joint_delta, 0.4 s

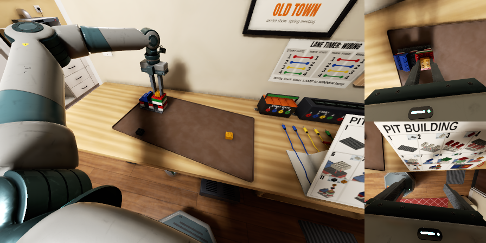R joints -6 118 23 118 -58 89 -144, 414 -437 253, 0 0 -100, 0 -100 0, 128. L joints 116 52 -116 91 105 -85 38, 632 394 120, 1 0 -100, 6 -100 0, 30. Torso joints 653. Base. Head 23 46. Camera 127 30 500, 64 28 -71, 39 -92 0

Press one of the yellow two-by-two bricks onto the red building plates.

R501500500500501501500500 L500499502497505494498510 B500500500
